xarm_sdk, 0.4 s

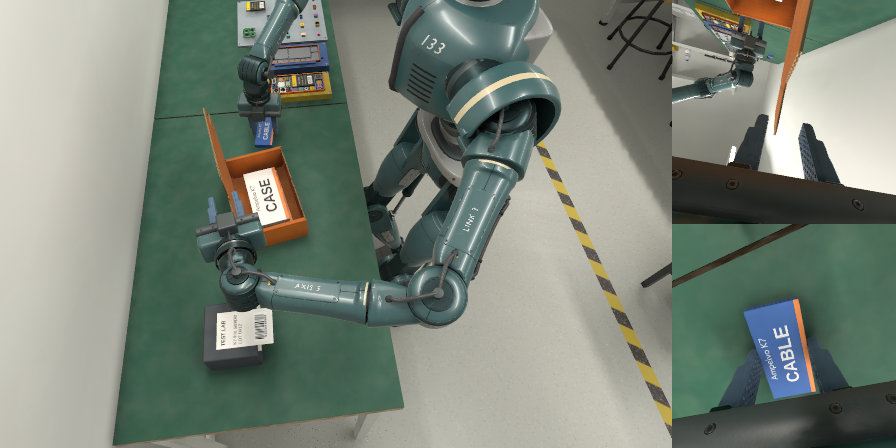R 422 -249 16, 0 1 -100, -96 28 0, 48. L 538 145 260, 5 -98 -21, 100 6 0, 34. Base. Camera 454 647 952, -14 -50 -86, -97 26 0
right.set_servo_cartesian([422.0, -249.4, 16.0, 179.9, 0.6, -106.3])
right.set_gripper_position(372)
left.set_servo_cartesian([538.2, 145.4, 260.0, -178.8, 77.7, 94.4])
left.set_gripper_position(265)
base.move(0.0, 0.0, 0.0)

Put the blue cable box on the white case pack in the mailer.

right.set_servo_cartesian([421.5, -250.0, 74.1, 179.9, 0.6, -106.3])
right.set_gripper_position(337)
left.set_servo_cartesian([538.2, 145.4, 260.0, -178.8, 77.7, 94.3])
base.move(0.1, -0.1, 0.0)
